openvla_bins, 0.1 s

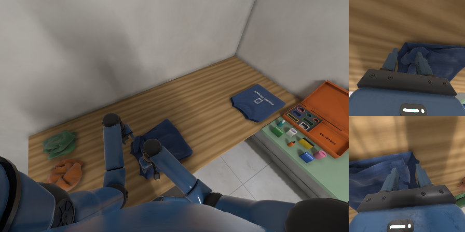R -133 273 744, -19 63 75, -82 32 -47, 48. L -275 140 843, 7 53 85, 83 -50 24, 48. Base. Head 3 54. Camera 1651, 0 -58 -81

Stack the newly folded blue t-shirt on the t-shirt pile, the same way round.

133 122 127 134 123 125 143 124 126 124 130 122 125 144 128 128 128 128 128
